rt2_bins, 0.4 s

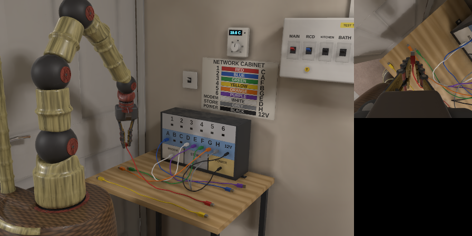R 512 110 155, 12 14 -98, 74 -68 0, 13. Camera -710 -880 678, 83 49 -25, 51 -86 1

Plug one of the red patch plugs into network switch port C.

0 153 90 145 127 129 73 255
